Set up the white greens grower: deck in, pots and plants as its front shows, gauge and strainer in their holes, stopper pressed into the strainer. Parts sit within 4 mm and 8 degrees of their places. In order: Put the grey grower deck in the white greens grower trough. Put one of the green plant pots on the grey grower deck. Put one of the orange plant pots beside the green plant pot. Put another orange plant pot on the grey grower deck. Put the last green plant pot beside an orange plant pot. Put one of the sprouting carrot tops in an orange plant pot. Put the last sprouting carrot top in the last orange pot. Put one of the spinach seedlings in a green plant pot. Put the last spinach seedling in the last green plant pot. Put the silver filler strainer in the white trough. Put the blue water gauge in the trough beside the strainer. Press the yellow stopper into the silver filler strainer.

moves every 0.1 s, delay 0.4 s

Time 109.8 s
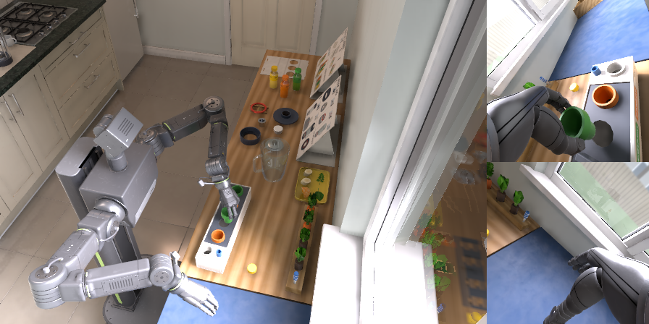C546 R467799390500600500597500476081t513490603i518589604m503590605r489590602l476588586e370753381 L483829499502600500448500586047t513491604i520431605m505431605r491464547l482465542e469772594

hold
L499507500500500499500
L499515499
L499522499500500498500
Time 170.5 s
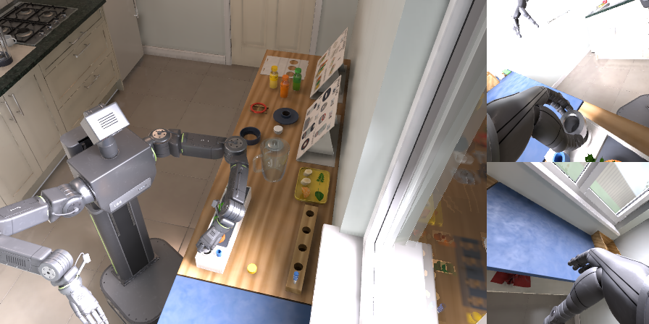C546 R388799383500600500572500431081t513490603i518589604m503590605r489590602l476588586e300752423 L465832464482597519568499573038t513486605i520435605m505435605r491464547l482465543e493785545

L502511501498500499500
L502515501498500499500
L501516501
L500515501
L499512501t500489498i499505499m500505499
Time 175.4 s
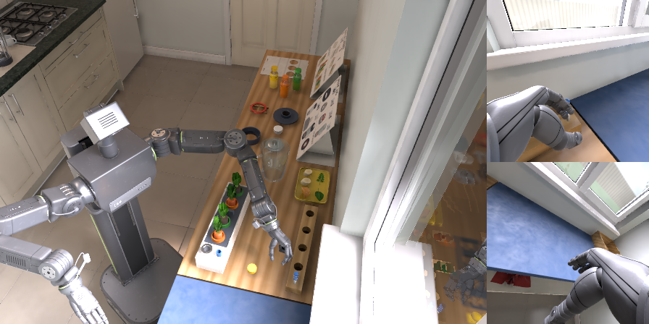C546 R388799383500600500572500431081t513490603i518589604m503590605r489590602l476588586e300752423 L537833446487579440404506529030t513482605i520440605m505439605r491466556l482467550e493781547

L516500497499488502500
hold
L504499500499497500500
hold
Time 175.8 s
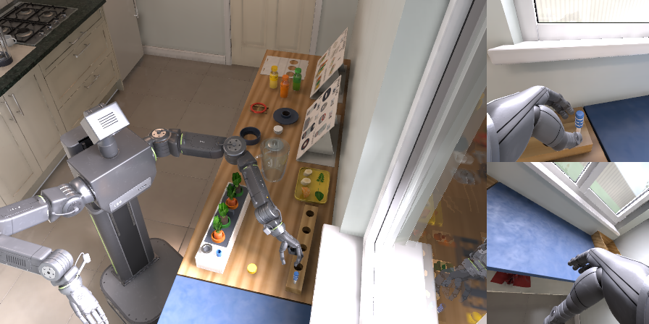C546 R388799383500600500572500431081t513490603i518589604m503590605r489590602l476588586e300752423 L546833444497577436400502507030t513482605i520440605m505439605r491466556l482467550e492783539

hold
hold
L499507495t500497500i500502500m500502500
L498514490501500500500t500496500m500501500
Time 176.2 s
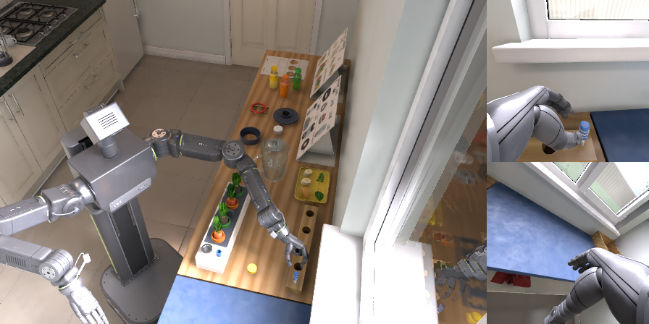C546 R388799383500600500572500431081t513490603i518589604m503590605r489590602l476588586e300752423 L549833443501576436400500499030t513482605i520440605m505439605r491466556l482467550e491783537

L498520485t501491498i500504499m500504499r500500498l500500499
L498520485t500497500i500504500m500504500r501500500l500500501
L499515489t500497500i500505500m500504500r500500501l500500501
L500509494t499498501m500504501r500500501
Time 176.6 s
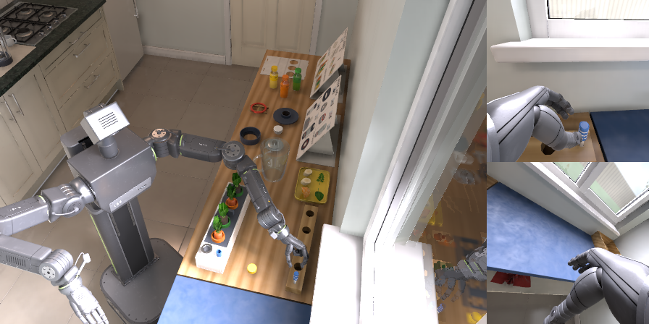C546 R388799383500600500572500431081t513490603i518589604m503590605r489590602l476588586e300752423 L549835442501576436400500498027t513480605i520441605m505440605r491466556l482467550e491784535

Lt500497500i500505500m500504500
L499501500t500496500i500505500m500505500
Lt500500499i500500499m500505500
Li500499500m500505500
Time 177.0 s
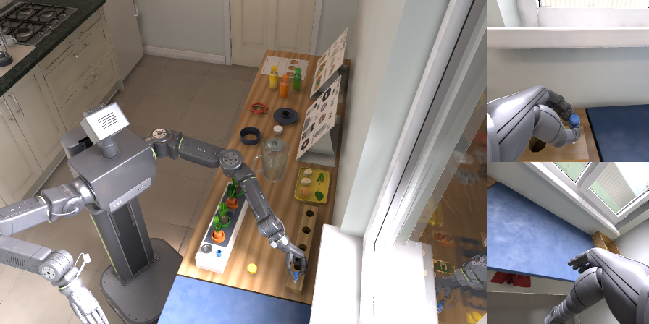C546 R388799382500600500572500431081t513490603i518589604m503590605r489590602l476588586e300752423 L549841437501577436400500499017t513475604i520446605m505445605r492466556l482467550e488788529

Lt500498500i500502500m500500499
Lt500492499i499505500m500501499r500500499l500500499
Lt501487497i499507498m500503498r500500497l500500498
Lt501486496i499507497m500505498l501500498
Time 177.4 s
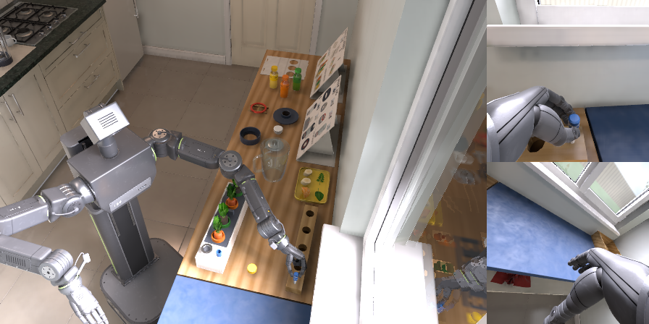C546 R388799383500600500572500431081t513490603i518589604m503590605r489590602l476588586e300752423 L549841437501577436400500498014t513476604i520447605m505450606r492466556l482467550e488789528

L499494501t501488496r500500497l501500498
L499484501t501488496i499508498m499506498l501500498
L499468501r500500498l500500498
Re503499499 L498453502r500500498l500500498e503475507
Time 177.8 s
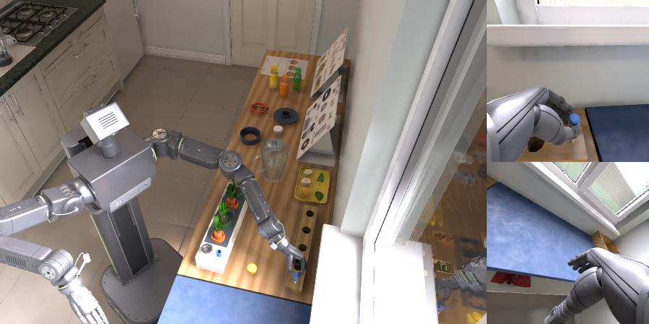C546 R388799383500600500572500431081t513490603i518589604m503590605r489590602l476588586e300752423 L549841437501577436400500498012t513473604i520448606m505449605r492466553l482467549e488789528

L489450505500505500500e506472515
L476458510500512500500i498508497r500500498l500500498e508474529
L464472515500518500500e509480539
L457484517500523500500
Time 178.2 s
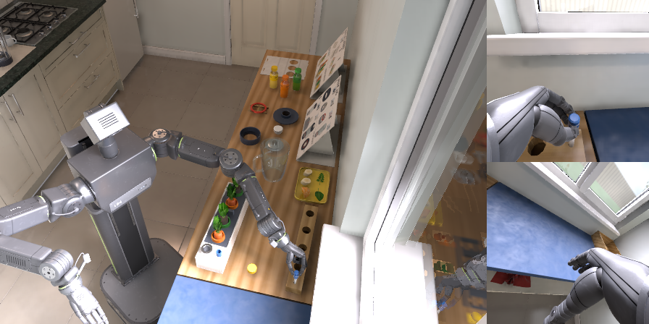C546 R388799383500600500572500431081t513490603i518589604m503590605r489590602l476588586e300752423 L549833437501577436400500498011t512473604i521449606m505450605r492466551l482467546e489785530

L455491518500524501500t503488497r500499498l500499499
L454494517500525501500
L454495517500526501500
L454495516499526500500
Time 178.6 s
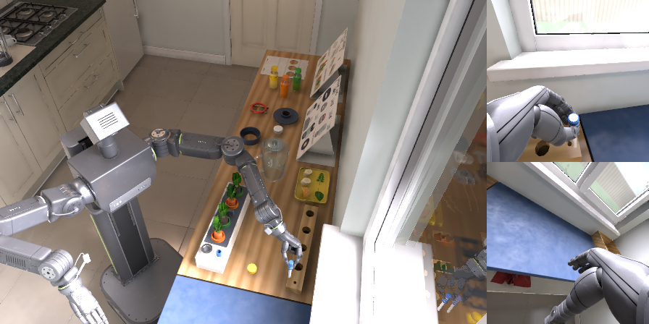C546 R388799383500600500572500431081t513490603i518589604m503590605r489590602l476588586e300752423 L539822440492577437401501514011t512473604i520449606m504450605r492467549l482467544e492777541

L454495516499526500500
L454496516499526500500r499499499l500499499e500500524
L454496516500526500500
L455496516500526501500
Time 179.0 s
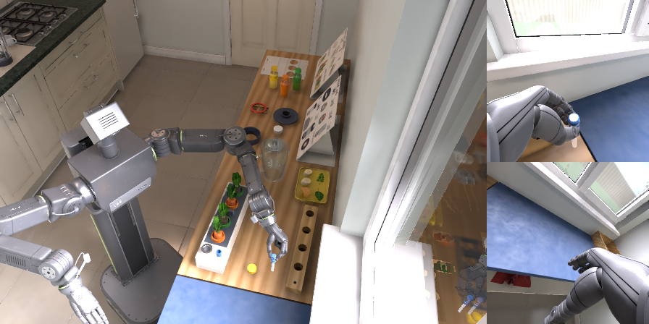C546 R388799383500600500572500431081t513490603i518589604m503590605r489590602l476588586e300752423 L524820445474577442409500541011t513473605i520449606m504450605r492466548l482466544e493776552

L455495515500525501500
L454496515500526501500
L454495515500526500500
L453496516500526500500
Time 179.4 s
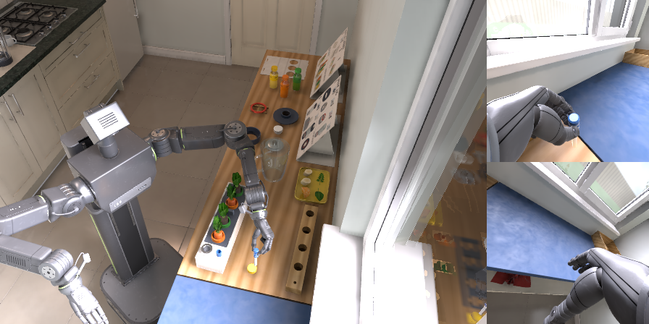C546 R388799383500600500572500431081t513490603i518589604m503590605r489590602l476588586e300752423 L509819450459577451424501564011t513473605i520449606m504450605r491465547l482465543e493776560

L453495515500525500500
L454496515500524501500
L459496513500521501500
L467497511500517501500e500503499
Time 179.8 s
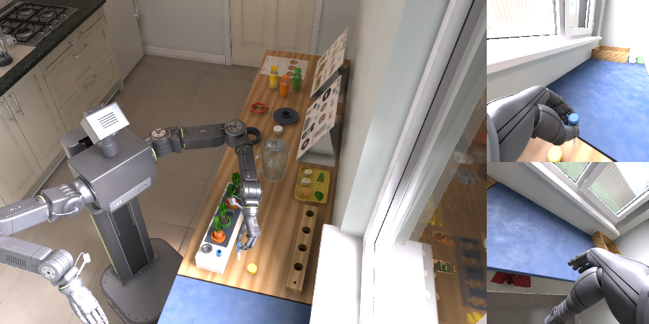C546 R388799383500600500572500431081t513490603i518589604m503590605r489590602l476588586e300752423 L494818455447577464444500583011t513473605i520449606m504450605r491465547l482465543e492780564

L477498508500512500500e500500499
L487499505
hold
hold
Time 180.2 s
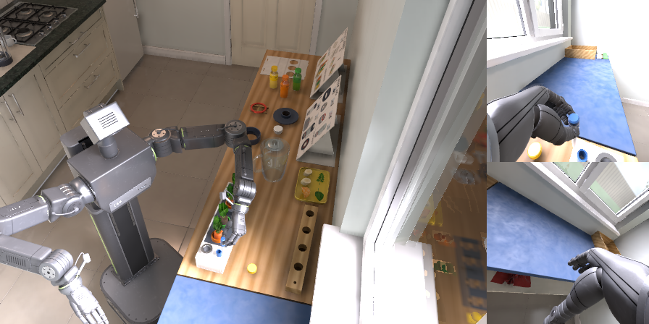C546 R388799383500600500572500431081t513490603i518589604m503590605r489590602l476588586e300752423 L481817459440577478466500594011t513473605i520449606m504450605r491465547l482465543e492782566

L499499501500501501500
hold
hold
hold
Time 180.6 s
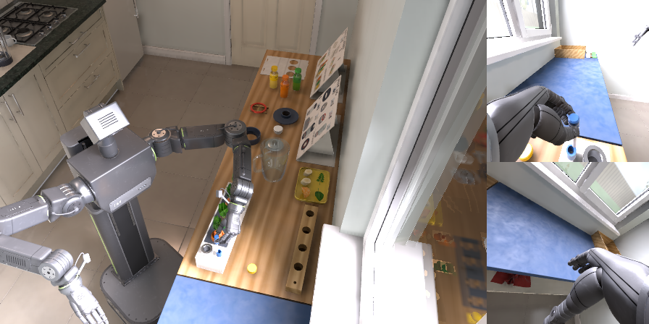C546 R388799383500600500572500431081t513490603i518589604m503590605r489590602l476588586e300752423 L477816460439577482471500596011t513473605i520449606m504450605r491465547l482465543e492781566

L501500502502500497500
L502500503503500494500
L502502503
L501504502502500496500
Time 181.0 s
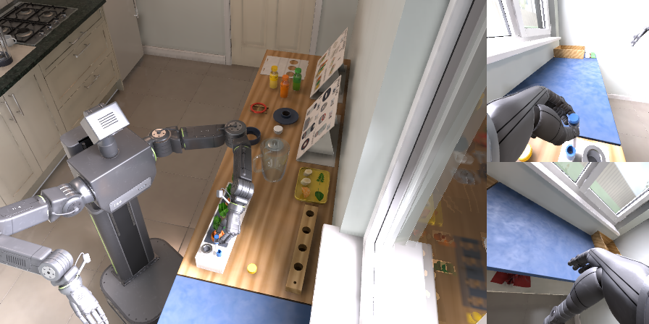C546 R388799383500600500572500431081t513490603i518589604m503590605r489590602l476588586e300752423 L477816460438577482472500596011t513473605i520449606m504450605r491465547l482465543e492782565

L500507502
L500511501
L499515501
L500519501
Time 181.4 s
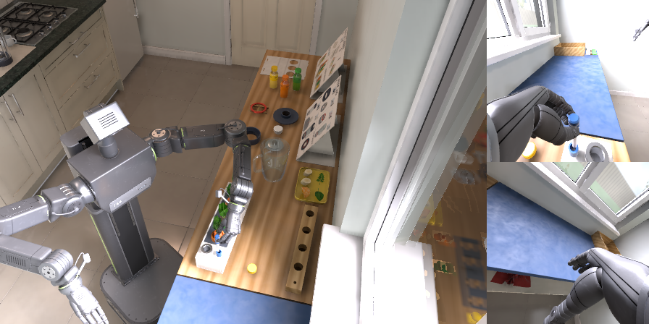C546 R388799383500600500572500431081t513490603i518589604m503590605r489590602l476588586e300752423 L478817461442580484472499596011t513473605i520449606m504450605r491465547l482465543e492780565

L500523501
L500525501
L499524501
L499521501
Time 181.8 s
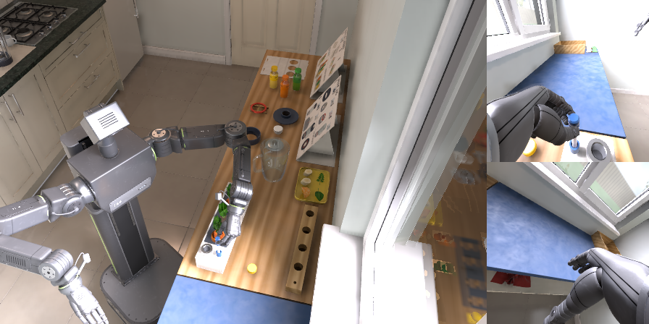C546 R388799383500600500572500431081t513490603i518589604m503590605r489590602l476588586e300752423 L478822461443581485472498596011t513473605i520449606m504450605r491465547l482465543e492782565

L499518501t501488496m501505498r500499500
L499514501t501491497i499506498m500503498
L499510501t500497499i500502499m500501499
Lt500501500i500499500m499500500r500501500
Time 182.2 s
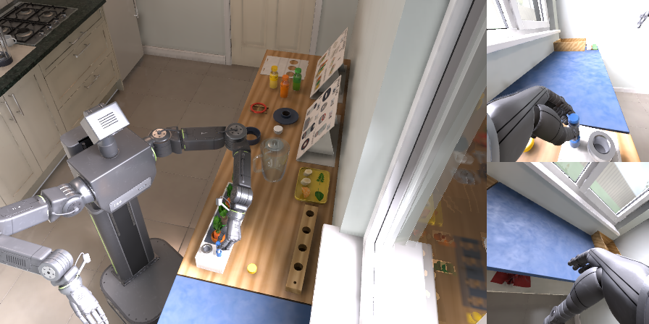C546 R388799383500600500572500431081t513490603i518589604m503590605r489590602l476588586e300752423 L478830461443581485472498596011t513473605i520449606m504450605r491465547l482465543e492785564

L500502501t500501500i500499500m500499500
Lt501502500i500498500m500498500
Lt500502500i500498500m500497500
Lt500505500i500495500m500494500r500500501l500500501
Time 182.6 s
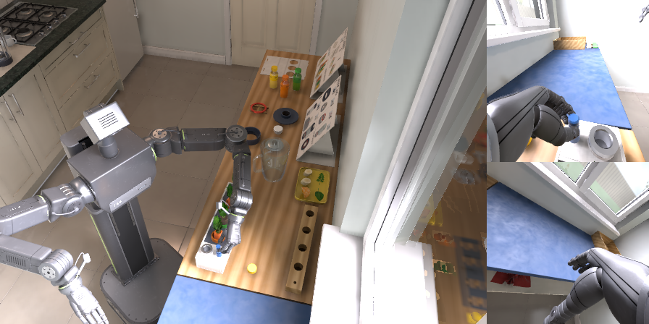C546 R388799383500600500572500431081t513490603i518589604m503590605r489590602l476588586e300752423 L478834461443581485472498596013t512474604i520448606m505450605r491464547l482465543e492787564

Lt500505500i500494500m500493500r500501503
Li500496500r500499504l501502504
Lr500501505l500501503
L500499502l501501505e500497500
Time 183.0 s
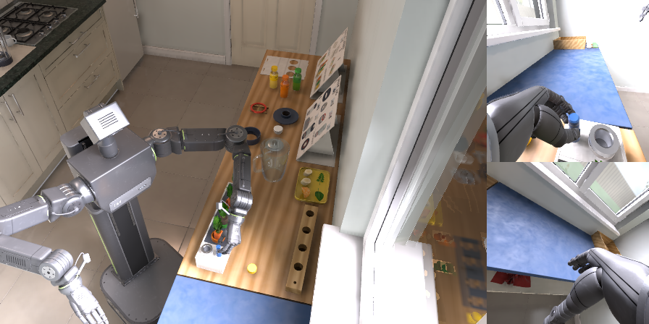C546 R388799383500600500572500431081t513490603i518589604m503590605r489590602l476588586e300752423 L478834461443581485472498596019t512477605i520445606m505446605r491465547l481465543e492787564

L506492503m501500500r500500502e500495502
L514485503500500498500t500502500i500499499m501498500r500500502l501501502e500493502
L525488500502500492500t500507500i500493499m500493500l500500501e501491496
L533497496504500485500t500510500i500490500m500490500r500500502l500500501e501491490
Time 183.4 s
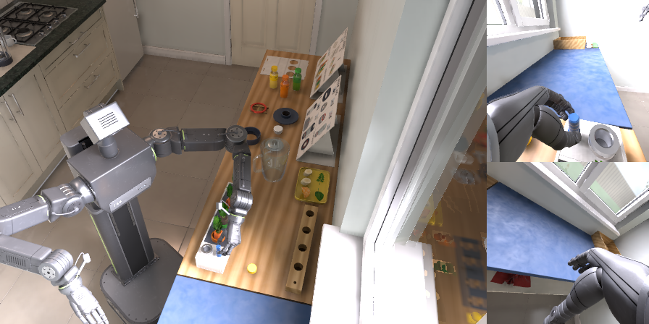C546 R388799383500600500572500431081t513490603i518589604m503590605r489590602l476588586e300752423 L478834461443581485472498596027t512480604i520441606m505441605r492466552l482467547e492787564

L536510492505500480500m500492500e502491482
L535519489506500477500
L534524488506500475500
L532526488506500474500
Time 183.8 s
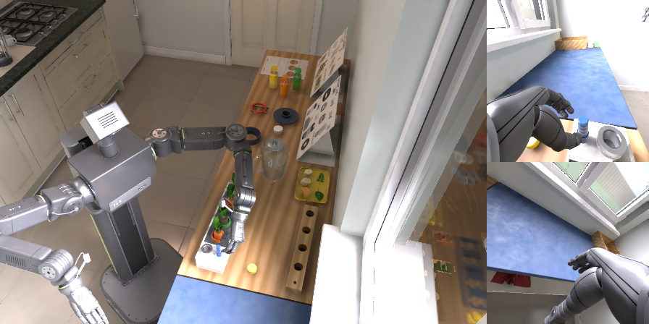C546 R388799383500600500572500431081t513490603i518589604m503590605r489590602l476588586e300752423 L485831461449585486472499596039t512486605i520435605m505435605r492466555l482467550e493785563

L532526488506500475500
L530526489506500476500
L526522490505500479500
L519518493504500484500
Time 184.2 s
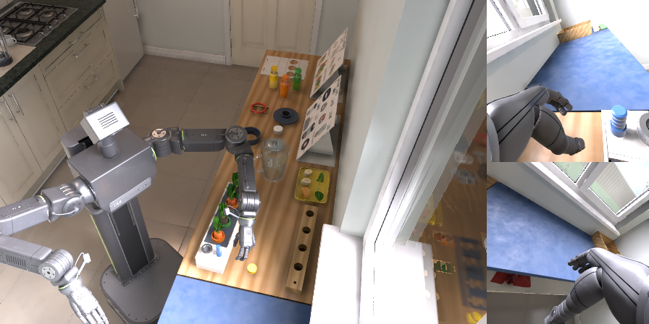C546 R388799383500600500572500431081t513490603i518589604m503590605r489590602l476588586e300752423 L497838457472596493472499596047t512490604i520431605m505431605r492466555l482467550e493783556

L512511496502500490500
hold
hold
L500500501500500499500
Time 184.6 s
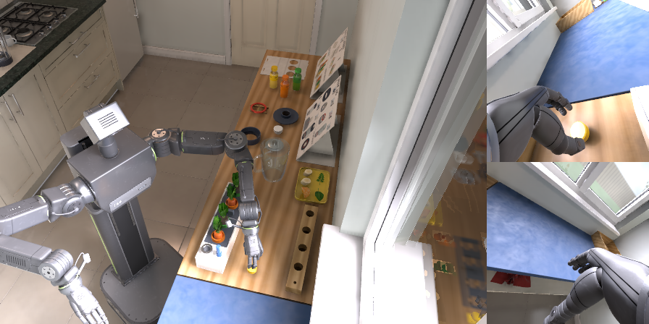C546 R388799383500600500572500431081t513490603i518589604m503590605r489590602l476588586e300752423 L507846454495600499472499596047t512491604i520431605m505431605r492466555l482467550e493783549

hold
hold
L499509501t500497500i499501500
L499518501t501492500i499503500m500503500r500500499l500500499
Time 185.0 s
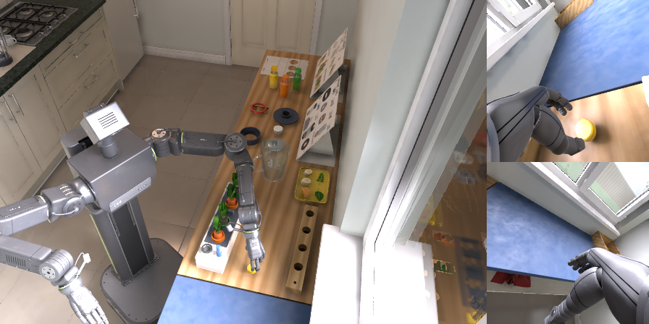C546 R388799383500600500572500431081t513490603i518589604m503590605r489590602l476588586e300752423 L509847453500600500472500596047t512491604i520431605m505431605r492466555l482467550e493783547

L499525501500501499500t500498500i500502500m500502500r500501500l501500500e499509493
L500525501t500496500i500502500m500502500r500501500
L500519501t500492499i500505500m500504500r500500499l500500499
L500512501t500496500m500505500r500499500l499500500
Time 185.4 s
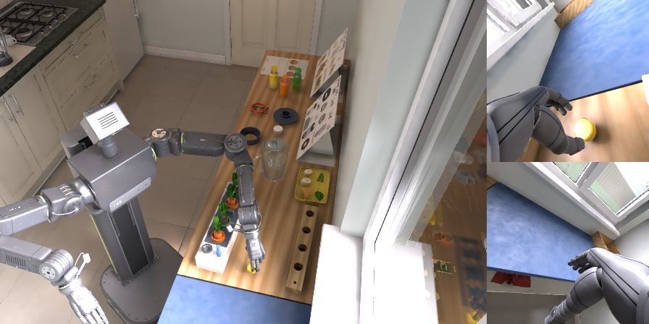C546 R388799383500600500572500431081t513490603i518589604m503590605r489590602l476588586e300752423 L509850453500600500472500596043t513488605i520432605m505431605r492466555l482467550e493784547

Lt500497500i500505500m500505500
L499503501t500502500i500500499m500505500r500500501l500500501
Lt500495499i500502499m500501499l501500500
Lt501488498i500504499m500502499r500500498l501500498
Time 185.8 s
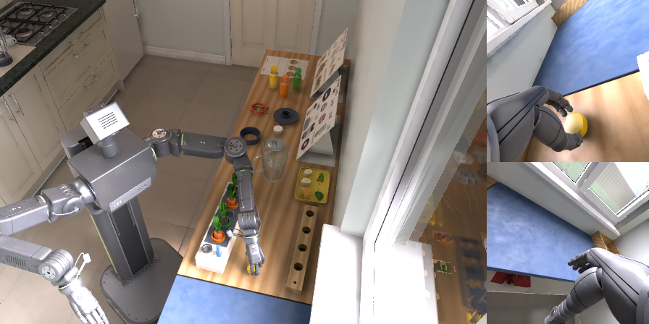C546 R388799383500600500572500431081t513490603i518589604m503590605r489590602l476588586e300752423 L509857453501600500473500596034t513482604i520436606m505436605r492466555l482467549e493786545

Lt501485497i499506500m500503499
Lt501485497i499507499m500505499r500500497l501500498
L500500501i499508499l501500498
Li499509499m500507499r500500498
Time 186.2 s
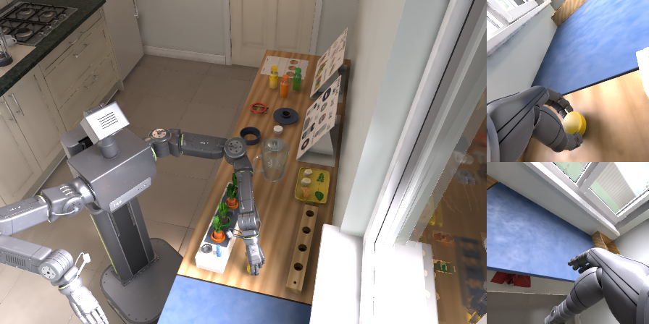C546 R388799383500600500572500431081t513490603i518589604m503590605r489590602l476588586e300752423 L509857453501600500473500596033t512482604i520437605m505437605r492466555l482467549e492787545

L500495501t502486497r500500498l500500498
L500485501m500506499r500500498l500500498
L499471500
L497457499500499500500r500500498l500500498
L490449493500498500500e500477499
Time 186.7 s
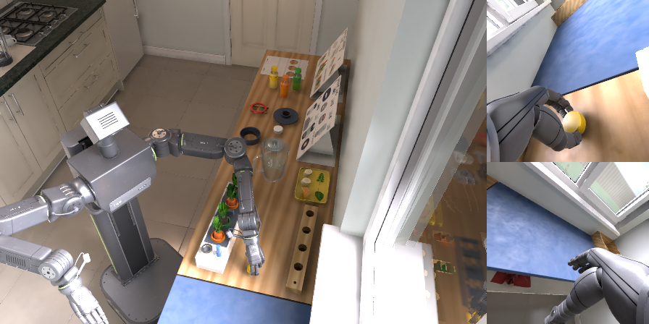C546 R388799383500600500572500431081t513490603i518589604m503590605r489590602l476588586e300752423 L509857453501600500473500596031t512481604i520437605m505438605r492466552l483467547e492787545

L480448485500496500500e498474490
L470452476500495500500r500499499l500499499e495472480
L463458469500493500500
L456463469500492500500
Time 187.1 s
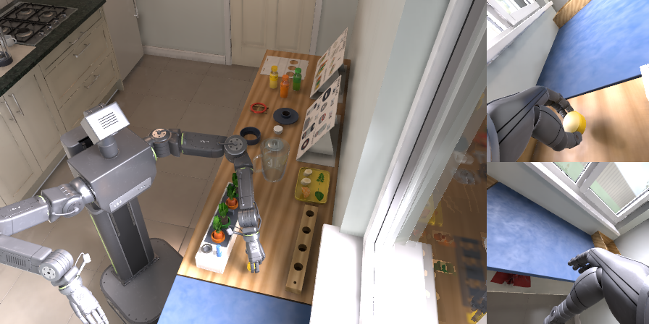C546 R388799383500600500572500431081t513490603i518589604m503590605r489590602l476588586e300752423 L509848453501600500472500596032t513482604i520437606m505438605r492467549l482467544e493782547

L448468474500491500500
L442477487500491500500r499499499l500499500
L439487503500490500500
L442497521500491500500
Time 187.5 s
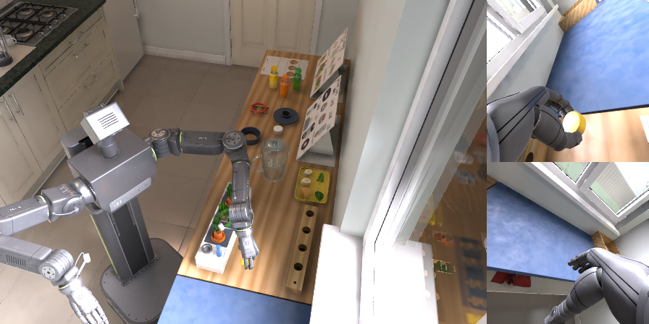C546 R388799383500600500572500431081t513490603i518589604m503590605r489590602l476588586e300753423 L499833445501600500466500594032t513482604i520437606m505438605r492466548l482466543e491773540

L451503538499490501500e502492512
L461508549499491501500
L471510555500491501500
L478511552501493501500
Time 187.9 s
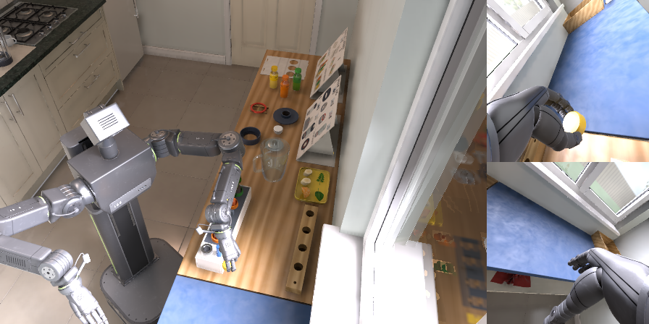C546 R388799382500600500572500431081t513490603i518589604m503590605r489590602l476588586e300753423 L481826441501600501456500590032t513482604i520437606m505438605r491465547l482465543e489768534

L485509542501495501500
L490506529501496500500
L495504517
L498502508501499500500
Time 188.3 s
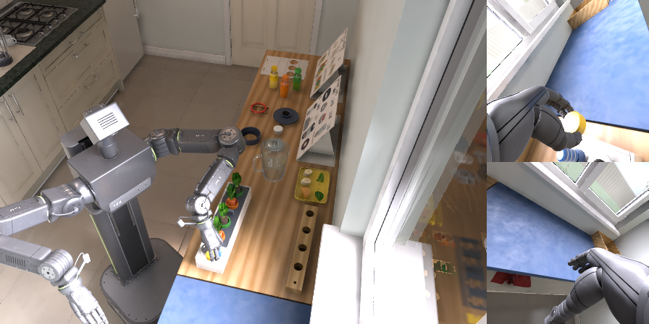C546 R388799383500600500572500431081t513490603i518589604m503590605r489590602l476588586e300752423 L468828455501600499447501585032t513482604i520437606m505438605r491465547l482465543e491768542

hold
hold
hold
L500503502498500500500
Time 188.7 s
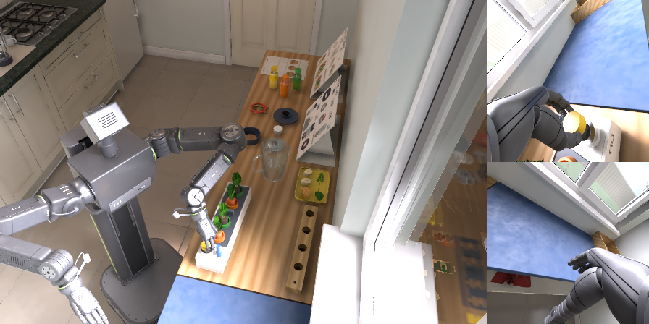C546 R388799383500600500572500431081t513490603i518589604m503590605r489590602l476588586e300752423 L465830464501600500444501583032t513482604i520437606m505438605r491465547l482465543e491769546

L500506503497500500500
L501509503
L501510503498500500500
L500511502e500504498
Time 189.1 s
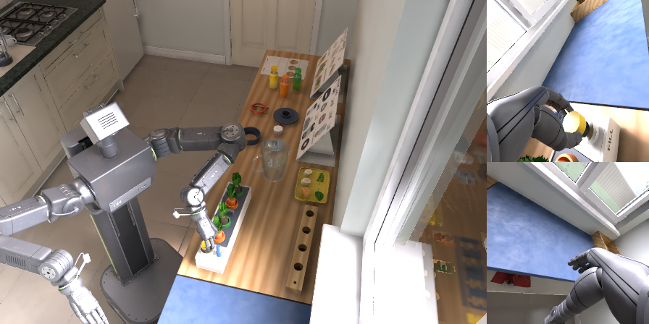C546 R388799383500600500572500431081t513490603i518589604m503590605r489590602l476588586e300752423 L465831464501600500444500583032t513482604i520437606m505438605r491465547l482465543e491769546

L500510502
hold
L500503501
hold
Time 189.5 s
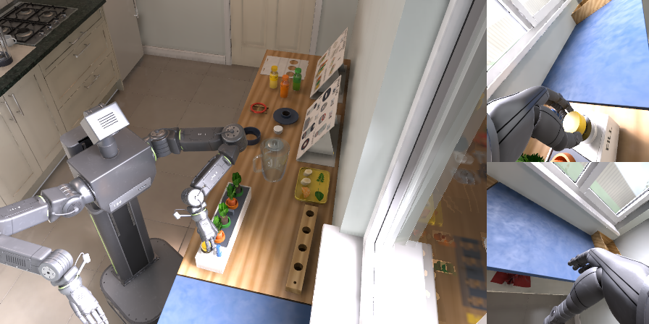C546 R388799383500600500572500431081t513490603i518589604m503590605r489590602l476588586e300752423 L465834465501600498444502583032t513482604i520437606m505438605r491465547l482465543e492772547

hold
L500502501t502474492i499514497m500511497r500499500
L500503501t504461482i498522493m499519493
L500505501t505457477i497525491m499521491
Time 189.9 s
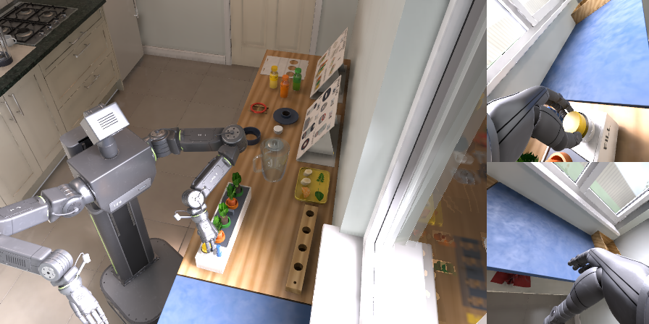C546 R388799383500600500572500431081t513490603i518589604m503590605r489590602l476588586e300752423 L465836465501600498444502583031t513481604i520437606m505438605r491465547l482465543e492772547

L500507501t506456476i497526491m499522491
L500510501
L501512501r500500499
L501514501m501523490
L501516501
L501517501
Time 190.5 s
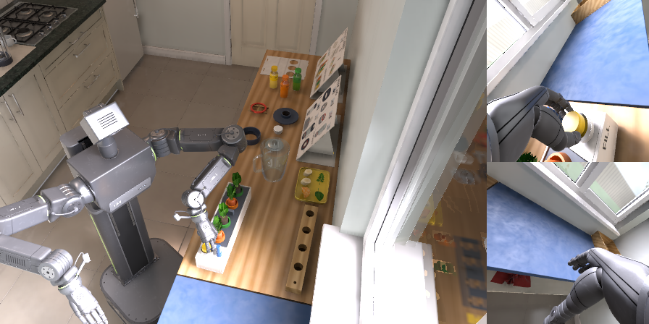C546 R388799383500600500572500431081t513490603i518589604m503590605r489590602l476588586e300752423 L465836465501600497444503583029t512480604i521438605m504438605r491464548l482465543e492772547

L500517501501500500500
L500518501
L501501499500500500500
hold
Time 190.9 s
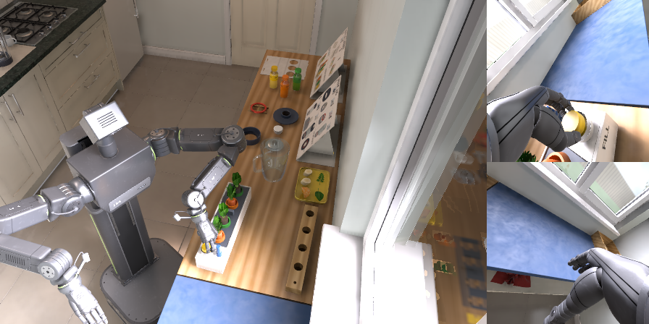C546 R388799383500600500572500431081t513490603i518589604m503590605r489590602l476588586e300752423 L465837465501600496444504582029t512480604i522439605m507438604r491464547l482465543e492773547

hold
L501502500i495523492m497522491
hold
L501501502
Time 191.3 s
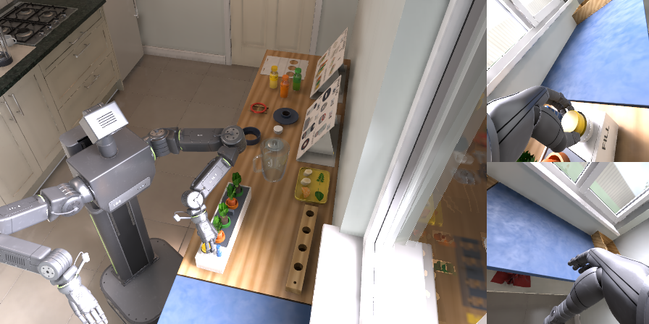C546 R388799383500600500572500431081t513490603i518589604m503590605r489590602l476588586e300752423 L465837465502600496443504582029t510481604i522439605m507438604r491464547l482465543e492773547

L501500502
hold
L500499502
L500498502501500500500
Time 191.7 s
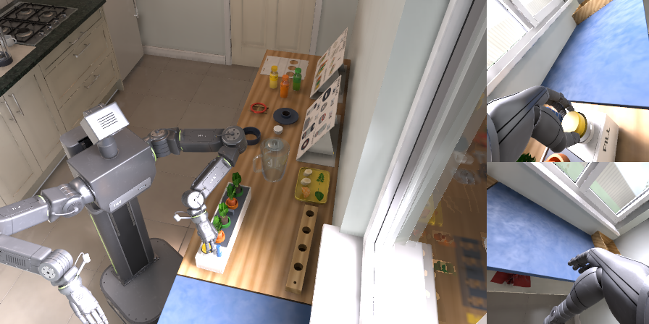C546 R388799383500600500572500431081t513490603i518589604m503590605r489590602l476588586e300752423 L465836464501600496444504582029t510481604i522439605m505439604r491464547l482465543e492773547

L500495503
L500495503501500501500
hold
hold
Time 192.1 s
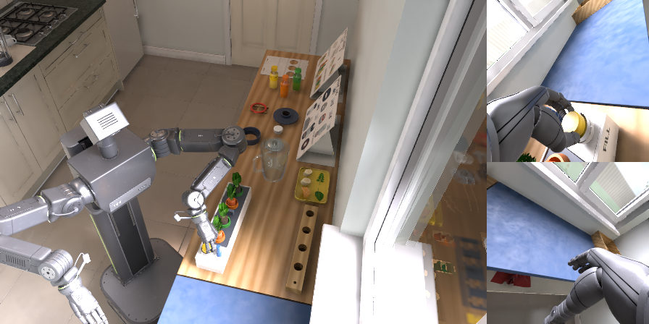C546 R388799382500600500572500431081t513490603i518589604m503590605r489590602l476588586e300752423 L465836464501600496444504582029t510481604i522439605m505439604r491464547l482465543e492773547

hold
L500501501
L500503501t505467487i497517496m500516495
L500504501t501488498i499506499m500506499
